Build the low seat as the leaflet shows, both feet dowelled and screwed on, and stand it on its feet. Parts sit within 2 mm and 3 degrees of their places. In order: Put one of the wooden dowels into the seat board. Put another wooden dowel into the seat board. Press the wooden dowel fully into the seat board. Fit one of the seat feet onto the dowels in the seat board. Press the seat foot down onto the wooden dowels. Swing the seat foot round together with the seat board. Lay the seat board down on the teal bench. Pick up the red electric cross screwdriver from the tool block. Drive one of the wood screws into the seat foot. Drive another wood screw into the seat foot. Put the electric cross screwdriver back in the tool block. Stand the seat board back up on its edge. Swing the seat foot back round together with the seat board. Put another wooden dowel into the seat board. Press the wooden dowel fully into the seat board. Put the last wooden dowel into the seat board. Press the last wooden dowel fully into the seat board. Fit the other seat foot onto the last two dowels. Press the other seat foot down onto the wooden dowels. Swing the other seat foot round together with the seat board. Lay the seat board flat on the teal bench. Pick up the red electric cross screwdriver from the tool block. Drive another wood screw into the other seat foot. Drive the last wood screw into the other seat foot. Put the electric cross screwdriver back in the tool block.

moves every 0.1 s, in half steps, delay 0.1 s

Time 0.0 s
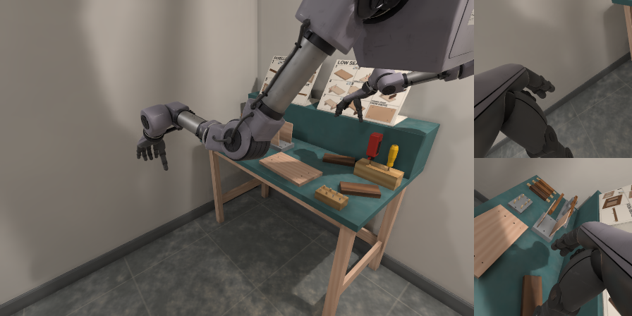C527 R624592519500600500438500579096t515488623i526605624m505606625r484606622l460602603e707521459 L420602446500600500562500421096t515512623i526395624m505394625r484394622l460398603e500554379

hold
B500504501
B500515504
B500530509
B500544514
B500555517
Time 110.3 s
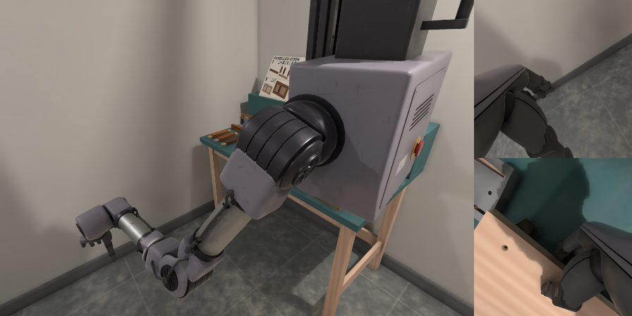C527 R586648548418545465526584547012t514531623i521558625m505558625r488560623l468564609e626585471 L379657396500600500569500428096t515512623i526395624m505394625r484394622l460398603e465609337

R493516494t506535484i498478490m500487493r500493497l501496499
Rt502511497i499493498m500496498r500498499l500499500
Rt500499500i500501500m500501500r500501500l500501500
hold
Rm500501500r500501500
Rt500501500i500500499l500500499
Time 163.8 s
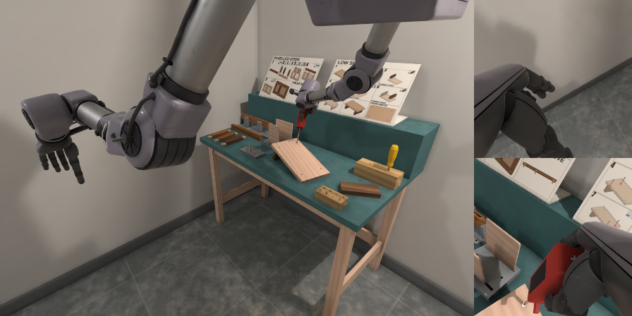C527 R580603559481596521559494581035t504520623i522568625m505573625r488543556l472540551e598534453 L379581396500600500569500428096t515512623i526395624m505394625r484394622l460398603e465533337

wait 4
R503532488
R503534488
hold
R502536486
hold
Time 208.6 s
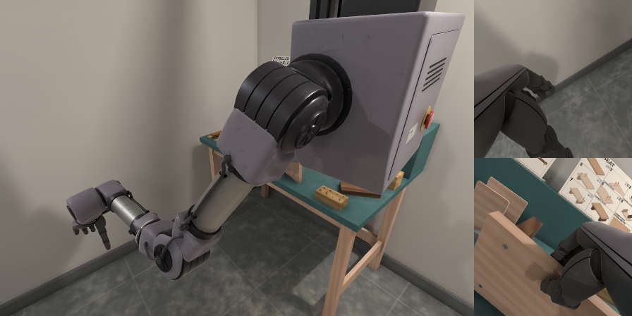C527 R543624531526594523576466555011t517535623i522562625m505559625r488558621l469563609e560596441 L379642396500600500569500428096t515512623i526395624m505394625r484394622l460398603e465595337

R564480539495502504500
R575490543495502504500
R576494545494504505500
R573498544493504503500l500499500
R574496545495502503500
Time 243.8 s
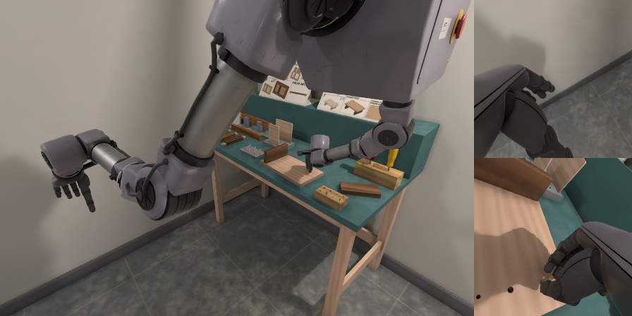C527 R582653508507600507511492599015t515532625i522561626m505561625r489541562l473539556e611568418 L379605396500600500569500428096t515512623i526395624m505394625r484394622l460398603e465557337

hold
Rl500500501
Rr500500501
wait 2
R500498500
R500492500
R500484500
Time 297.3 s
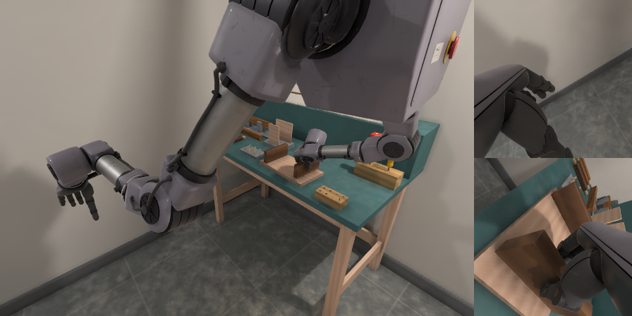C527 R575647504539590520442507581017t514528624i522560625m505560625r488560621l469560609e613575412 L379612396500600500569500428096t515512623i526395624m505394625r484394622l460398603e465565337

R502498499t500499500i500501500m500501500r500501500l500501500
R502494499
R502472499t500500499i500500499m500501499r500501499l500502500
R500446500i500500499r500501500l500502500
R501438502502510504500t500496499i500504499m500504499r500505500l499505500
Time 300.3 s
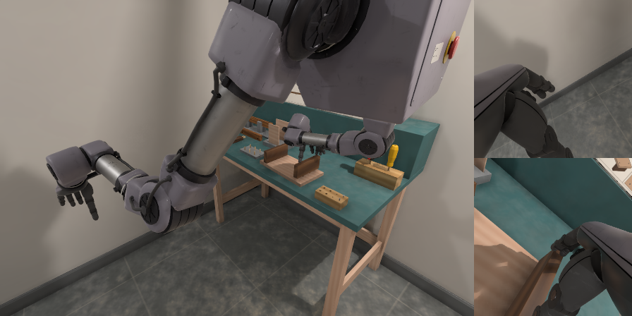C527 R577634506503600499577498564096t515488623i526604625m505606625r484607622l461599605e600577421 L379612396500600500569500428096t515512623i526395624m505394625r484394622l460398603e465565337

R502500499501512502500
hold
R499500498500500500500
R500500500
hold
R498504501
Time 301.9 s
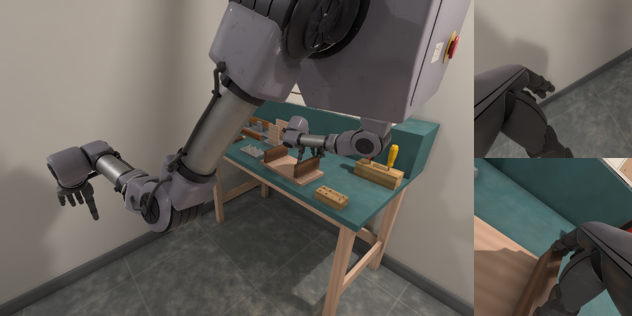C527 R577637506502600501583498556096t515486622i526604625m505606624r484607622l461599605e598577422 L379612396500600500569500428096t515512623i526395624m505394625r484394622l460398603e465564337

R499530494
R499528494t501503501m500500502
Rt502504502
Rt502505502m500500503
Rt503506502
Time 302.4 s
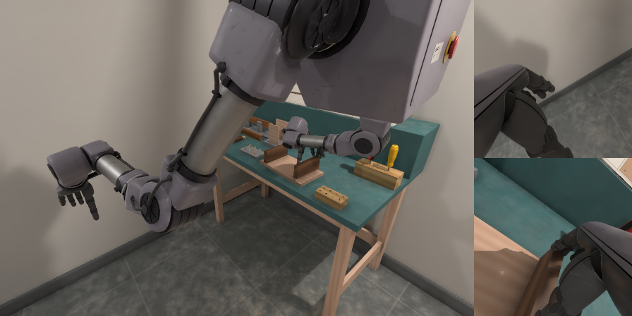C527 R577637506502600502583497555096t514485622i526604625m505606624r484607622l461599605e598577422 L379612396500600500569500428096t515512623i526395624m505394625r484394622l460398603e465564337

R498528492494498507500
R498532490491498513500t503506502
R499534489490498516500
R499534487497498503500m500499503
R496534486506498493500t503504502m500498504
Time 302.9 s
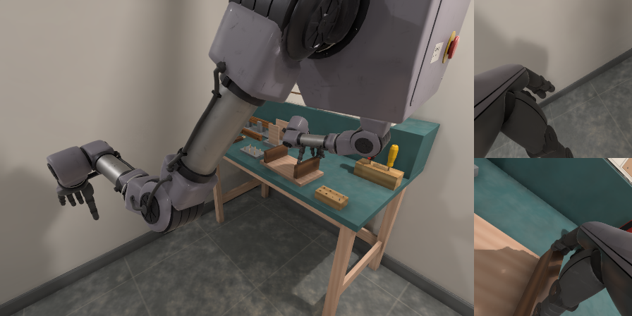C527 R577638506500600500583499555096t515489623i526604625m505608624r484607622l461599605e598577423 L379612396500600500569500428096t515512623i526395624m505394625r484394622l460398603e465564337

R499534487496498506500t502504502
R504534489485496520500
R502534490494496507500
R499536487504498494500m500497502
R499534487496498506500
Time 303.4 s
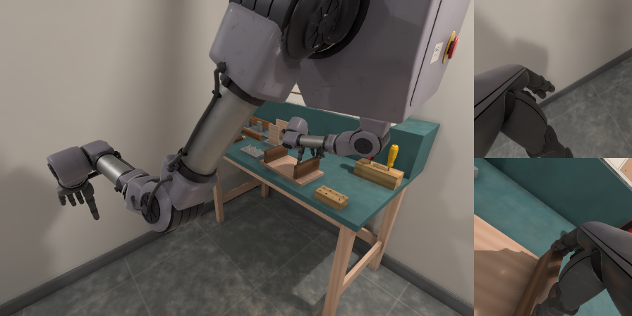C527 R577638506502600502583497556096t516490624i526604625m505607626r484607622l461599605e598577422 L379612396500600500569500428096t515512623i526395624m505394625r484394622l460398603e465565337

R502534490487498519500t501503501
R500534487494498507500
R498534486503498492500t501501500
R499534487497498503500t500501500
R501534488487498519500
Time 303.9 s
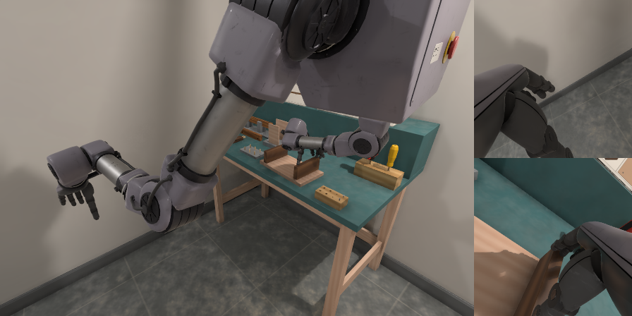C527 R577638507504600503583495556096t515488623i526604625m505606626r484607622l461599605e597577422 L379612397500600500569500428096t515512623i526395624m505394625r484394622l460398603e465565337

R500534485494498507500
R498534486503498492500t501500500
R500532485497498503500m500496503
R502534486486498517500
R501534484494500505500t501500500
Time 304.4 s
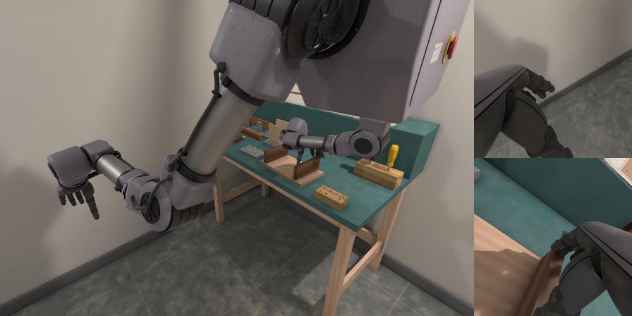C527 R577638507501600502583498556096t516489623i526604625m505608625r484607622l461599605e597577422 L379612397500600500569500428096t515512623i526395624m505394625r484394622l460398603e465565337

R500534485503500492500
R500532485497500503500m500495502
R501534484486500517500t500501501
R500532485494500505500
R499532483503500492500m500494503
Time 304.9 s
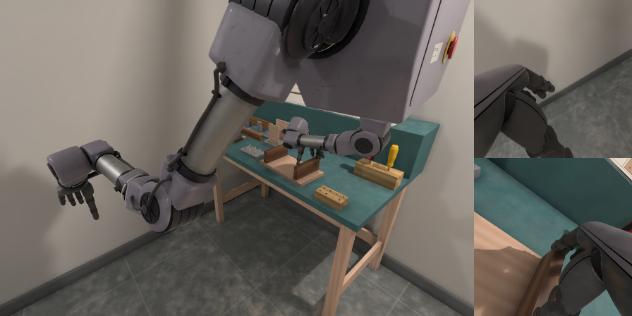C527 R577639507500600501583500556096t516488623i526604625m505609624r484607622l461599605e598577422 L379612396500600500569500428096t515512623i526395624m505394625r484394622l460398603e465565337

R499530483495500504500m500494503
R502530486486498517500t500503501
R501532484494498507500m500493503
R499532483505500491500
R499532483497500503500m500493504
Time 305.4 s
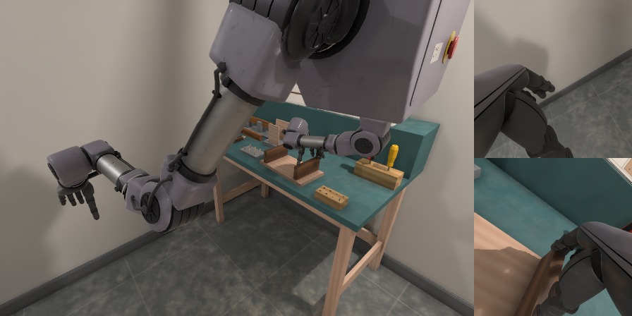C527 R577639507501600502582498557096t515488623i526604625m505608624r484607622l461600604e598577422 L379612396500600500569500428096t515512623i526395624m505394625r484394622l460398603e465565337

R502532486484500518500
R501532484493500508500
R499534483503500492500m500492503
R499534483497500503500
R502532486484500518500t500502501m500493502
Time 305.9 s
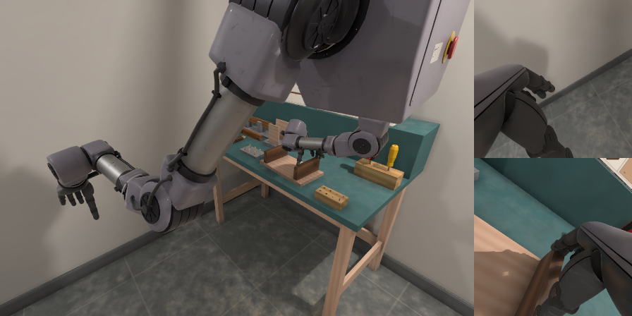C527 R577639507504600504583494556096t515486622i526604625m505606626r484607622l461600604e596577422 L379612397500600500569500428096t515512623i526395624m505394625r484394622l460398603e465565337

R501532484493500508500
R498534481504500494500
R498534481497500503500
R501532484484498518500m500493502
R501534482492500506500t501501500
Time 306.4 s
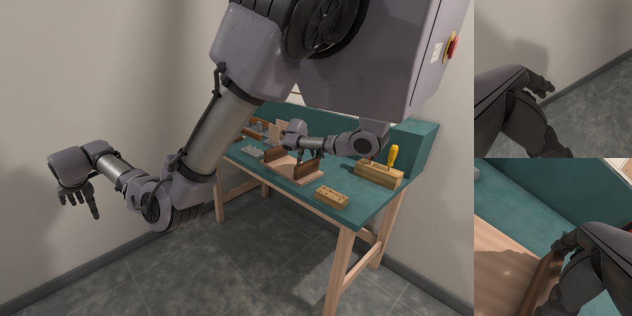C527 R577639507501600502583497556096t515488623i526604625m505607625r484607622l461600604e597577422 L379612397500600500569500428096t515512623i526395624m505394625r484394622l460398603e465565337

R498534481504500494500
R498534481495500504500
R501534484486500517500t501501501
R499534483494500505500
R498534481504500494500
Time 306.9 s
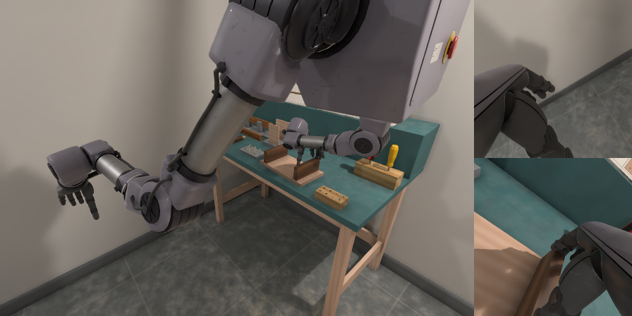C527 R577639507500600501583499556096t515488623i526604625m505607625r484607622l461600604e598577422 L379612396500600500569500428096t515512623i526395624m505394625r484394622l460398603e465564337

R498532481495500504500
R501534484484500518500
R499534483493500508500t500502501m500493502
R498534481504500494500
R498534481495500504500t500501500
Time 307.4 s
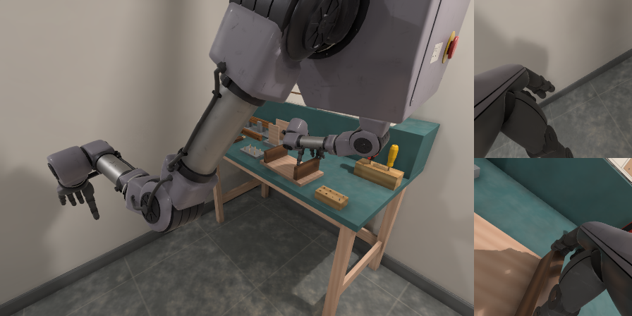C527 R577639507501600502583498556096t515488623i526604625m505607625r484607622l461600604e597577422 L379612397500600500569500428096t515512623i526395624m505394625r484394622l460398603e465565337

R501534484484500518500
R501534482493500508500
R498534481503498492500
R498534481495498504500m500492503
R501532484485500520500
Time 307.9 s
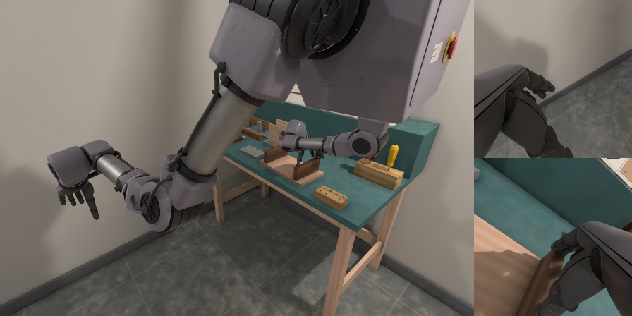C527 R577640507505600504582494556096t515486622i526604625m505606626r484607622l461601604e596577422 L379612397500600500569500428096t515512623i526395624m505394625r484394622l460398603e465565337

R501534484493500508500
R498536481503500492500
R498534481495500504500m500493504
R501534484485500520500
R501534482493500508500
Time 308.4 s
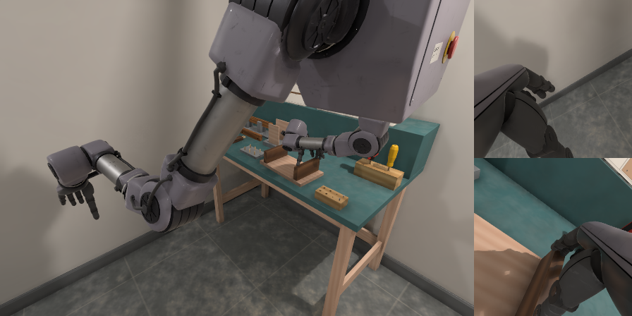C527 R577640507502600502583497556096t515486622i526604625m505607625r484607622l461601604e597577422 L379612397500600500569500428096t515512623i526395624m505394625r484394622l460398603e465565337

R498536481502500495500
R498536481495500504500
R503534483483500521500
R501536484487498515500
R501536482495498504500
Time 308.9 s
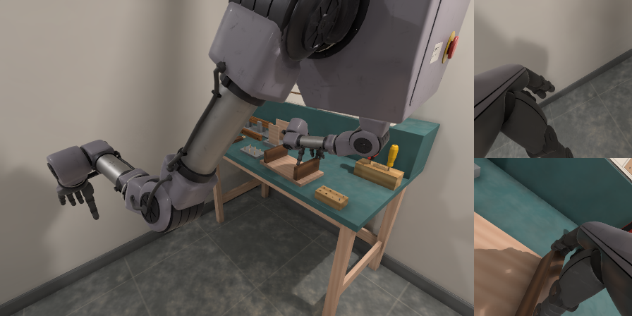C527 R577639507501600502583499556096t515487622i526604625m505607624r484607622l461601604e598577423 L379612396500600500569500428096t515512623i526395624m505394625r484394622l460398603e465564337

R497538479497500503500
R499534483494500507500
Rt501500500
hold
hold
R501536484489500514500t501501500
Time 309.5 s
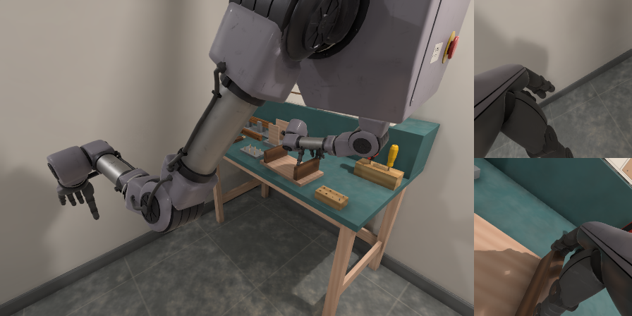C527 R577640507503600503583496556096t515487622i526604625m505606625r484607622l461601604e597577422 L379612397500600500569500428096t515512623i526395624m505394625r484394622l460398603e465565337

R501536484486500517500
R501536482495500504500
R497538479504500494500t500499500m500493504
R498536481494500507500t500500501
R503536483483500521500
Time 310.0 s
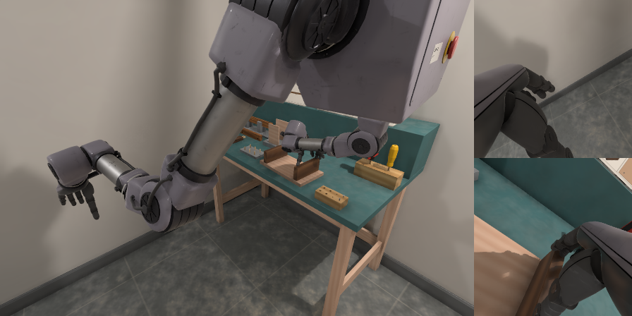C527 R577640507505600505583493556096t515485621i526604625m505606626r484607622l461601604e596577422 L379612397500600500569500428096t515512623i526395624m505394625r484394622l460398603e465565337

R501538484491500509500t500503501
R500538480502498495500t500503500
R498538481494498507500t500501501
R501538482485498520500
R501538482489500514500t500503502m500494503
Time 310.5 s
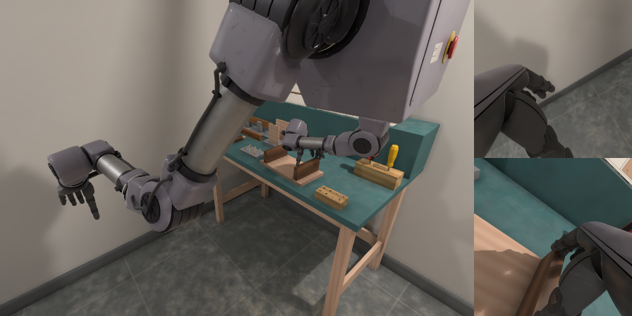C527 R577639507503600503583496556096t515486622i526604625m505606626r484607622l461601604e597577422 L379612397500600500569500428096t515512623i526395624m505394625r484394622l460398603e465565337

R501540482495500504500
R498538481497498503500t500501500
Rt500501500
R501538482493498508500
hold
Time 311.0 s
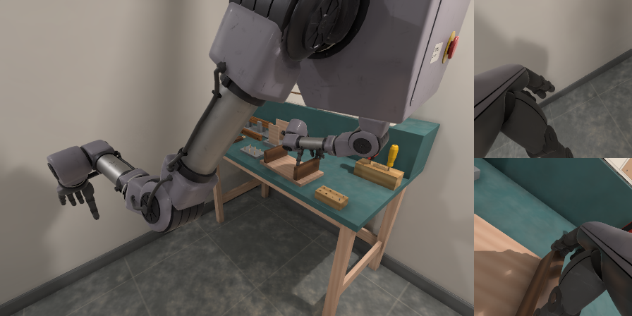C527 R577639507503600503583496556096t515487622i526604625m505606626r484607622l461601604e597577422 L379612397500600500569500428096t515512623i526395624m505394625r484394622l460398603e465565337

hold
Rt500502501
hold
hold
Rt500502501i500499500m500494502l500499501
R501530482t500504501i500496500m500495500r500496500l501497502
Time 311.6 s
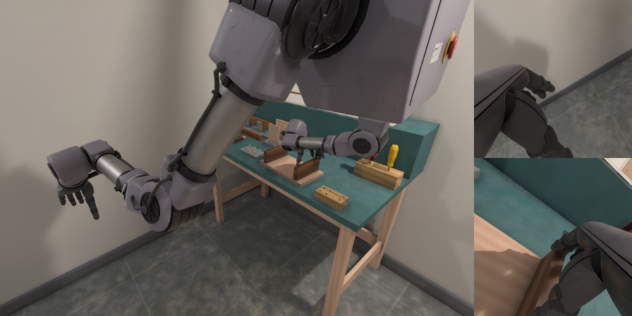C527 R577640507503600503583496556096t515487623i526604625m505606626r484607622l461601604e597577422 L379612397500600500569500428096t515512623i526395624m505394625r484394622l460398603e465565337

R501522484t500507502i499493501m500492500r501493500l501494503
R503506488t500510501i499493499m500488500r501490500l502492504
R504484489t499513501i500495498m500485501r501489500l502491503
R498458492497496499500t499514501m500486501r501489500l502491503
R494442496497488493500t500511500i500496499m500505500r501489500l502491501
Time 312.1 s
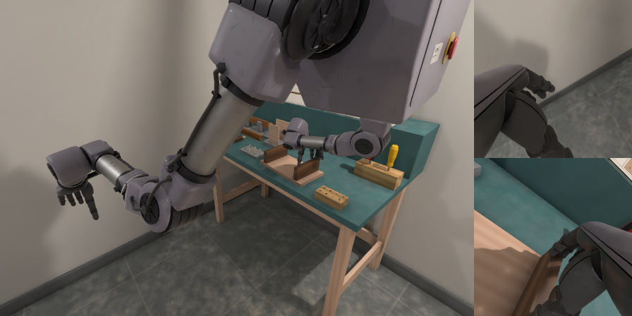C527 R577639505500600500582499557083t515497624i525592626m505597625r485596622l463592608e598577422 L379612396500600500569500428096t515512623i526395624m505394625r484394622l460398603e465565337

R485460496495480485500t500511500i499494500r501489500l502491501
R482494490494474478500t500511500i499491500m500508500r501489500l501494500
R479514488495470476500t500510500i499490500r500495500l501496500
R480516489495468476500t500503500i500495500r500495500l501496500
R482514489495468476500t500502500i500495500r500497500
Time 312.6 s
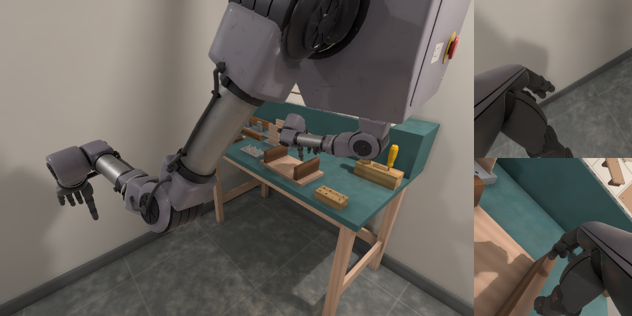C527 R574632503515599498570491570064t515513625i524583625m505602625r486580622l465580610e595578419 L378612396500600500569500428096t515512623i526395624m505394625r484394622l460398603e465565337

R482514489495470476500t500499500i500499500m500499500r499506500l499505500
R481516487495470476500t501521496i499489498m500493500l498508500
R482516489496470478500t500499500i500499500m500498500r500498500l500499500
R482516489498470477500t500499500i500499500m500497500r500495500l501497500
R483518486497470475500m500496500l501497500
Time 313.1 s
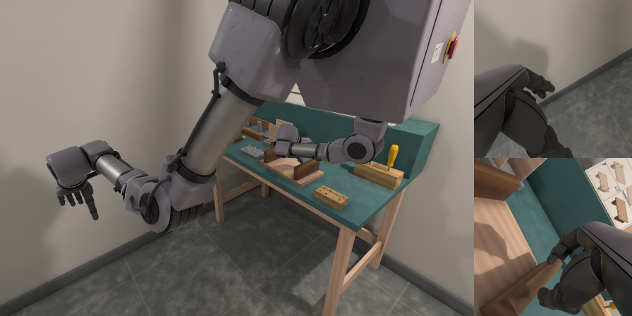C527 R570635501536593501545482587045t516525623i523573624m505598625r486584622l464583610e589578414 L378612396500600500569500428096t515512623i526395624m505394625r484394622l460398603e465565337

R481518487495470476500m500492500r500497500l500498500
R481516487495468476500m500489500
R483514488495468476500m500489500
R485516487496470478500m500489500
R483516488496470478500m500489500
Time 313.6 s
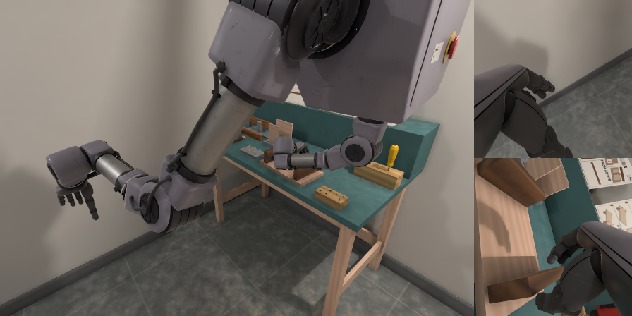C527 R566638498554583510515478596050t515517624i523576625m505587625r487577622l466578610e586578410 L379612396500600500569500428096t515512623i526395624m505394625r484394622l460398603e465565337

R483516486495470476500t501522495i499489498m500496499
R483516486495470476500t499500500i500500501m500499500l500501500
R483516486495470476500t500497500m500498500l500499500
R482516489496470478500t501491502i501506501
R483518488495470476500
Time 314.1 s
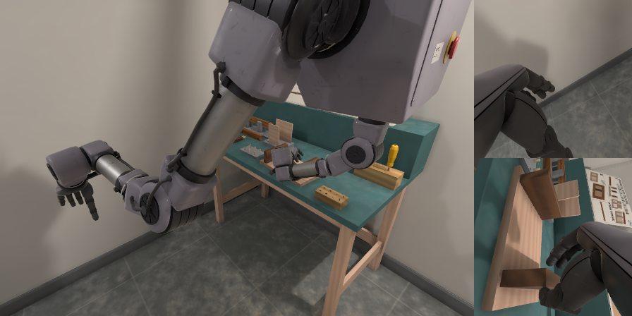C527 R562642495567571523485482597040t515522624i523574626m505579625r487577622l465578610e584578406 L379612396500600500569500428096t515512623i526395624m505394625r484394622l460398603e465565337

R487516486495470476500
R485516487495470476500
R484516485494468478500
R484516485494470478500
R490512487495474480500
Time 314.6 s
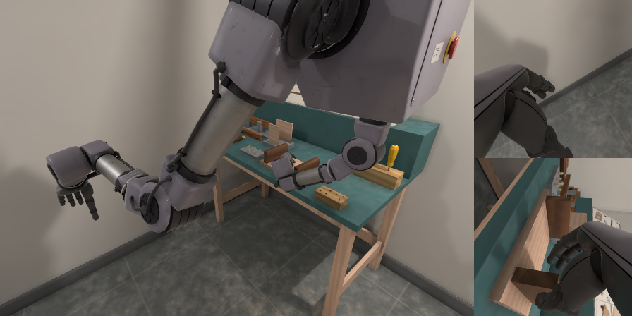C527 R558645492572557540457492590044t515517625i523576625m505576625r487577622l466577610e585578404 L378612396500600500569500428096t515512623i526395624m505394625r484394622l460398603e465565337

R492510493497482484500
R497506497498490492500
R497502499
R500500500
hold
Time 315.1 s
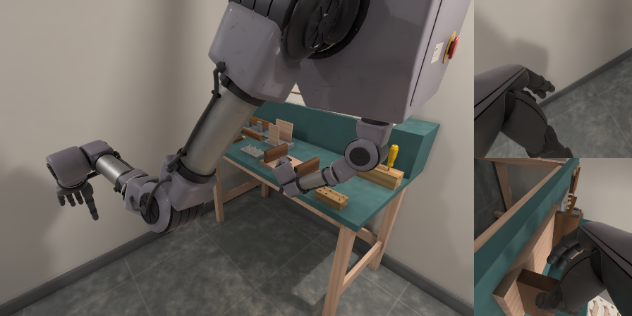C527 R556647491572550549444500583044t515517625i523576625m505576625r487577622l466577610e586578403 L379612396500600500569500428096t515512623i526395624m505394625r484394622l460398603e465565337

R503502501t500503499i500498500m500499500r500498500
R512508508i500499500m500500501r500496500l501497500
R521516512t501514497i500494499m500497499
R526518519500498500500t500501500i500499500m500499500r500499500l500501500
R525518517t500501500i500499500m500498500r500499500l500499500
R522516514t501514497i499491499m500494499
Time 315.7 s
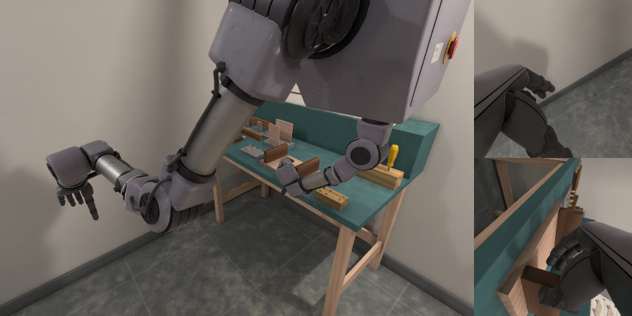C527 R560649493572550549444500583032t516526623i523572625m505574625r487573622l466575610e588578405 L379612396500600500569500428096t515512623i526395624m505394625r484394622l460398603e465565337

R518514511t500498501i500499500m500499500l500501500
R517512512t500502500i500498500m500498500l500499500
R514510511t499491502i500505501m500501501
R510506507
Rt499495500
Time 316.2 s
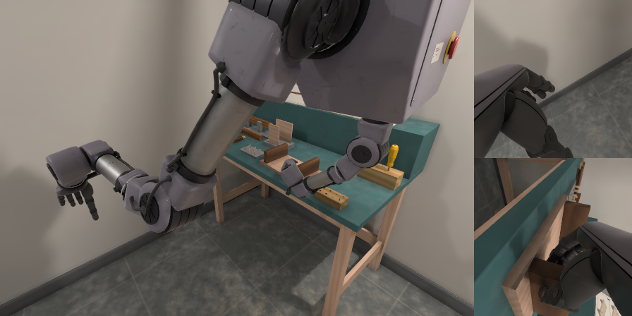C527 R565653496571550549443500582030t515526624i523570625m505572625r487573622l466574610e590578409 L379612396500600500569500428096t515512623i526395624m505394625r484394622l460398603e465565337

Rt500499500
hold
Rt500502500i500498500m500498500r500498500
Rt500505500i499494500m500495500r500495500l501497500
Rt500505500m500495500r500495500
Rt500505500i499494500m500495500r500495500l501496500
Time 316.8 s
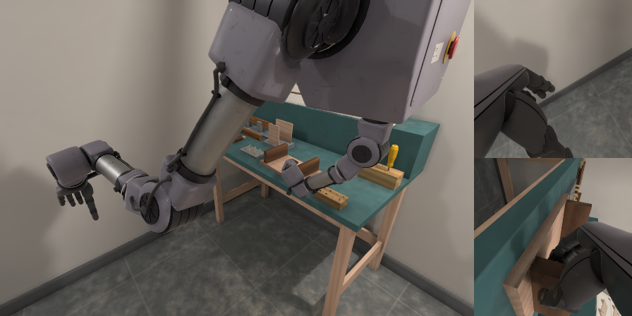C527 R565653496571550549443500582030t515524624i522569626m505569625r487569622l467572610e590578409 L379612396500600500569500428096t515512623i526395624m505394625r484394622l460398603e465565337

Rt500504500i499494500m500495500r500495500l501496500
Rt500504500i499494500m500495500r500495500l501495500
Rt500504500i500499500m500499500r500495500l501494499
R502500499t501510498i499493498m500497499r500495499l501493499
Rt503531487i499482493m500491496r500495498l501493500
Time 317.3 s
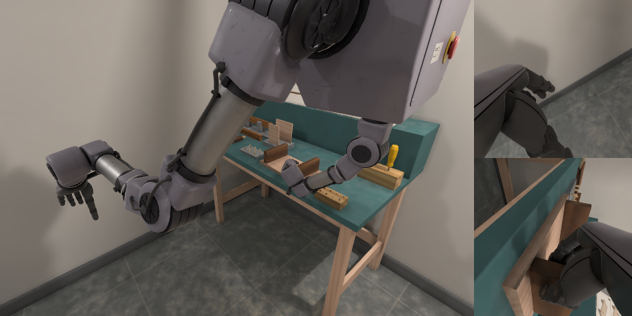C527 R565653497571550549443500582022t515528625i522564626m505565626r488564622l468565609e590578409 L378612396500600500569500428096t515512623i526395624m505394625r484394622l460398603e465565337

Rt507547473i498472487m500485493r501492497
Rt508550468i497470485m500484492r501491497l500497499 L500500500
Rt508550468i497469485m500483493r501492497l500494499
Rl500494499
Ri497468485r501491497l500496499
Rm500483492l500495499
R502498499
R503490503497502508500l500496499
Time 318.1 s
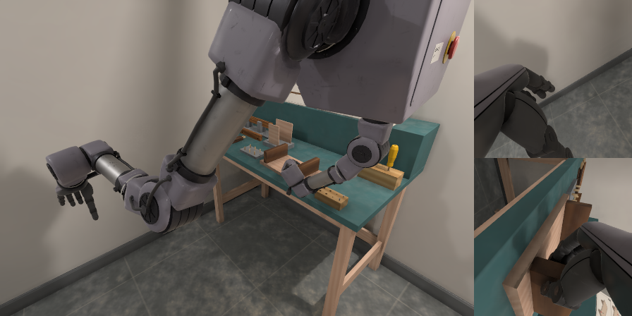C527 R565653497571550549443500582017t515531624i522563626m505563626r488563622l469562609e590578409 L378612396500600500569500428096t515512623i526395624m505394625r484394622l460398603e464564337

R509478505491502515500
R516462510486500522500
R517454514484500527500l499497499
R521448517481502531500l499497499
R522448519481502531500l499497500
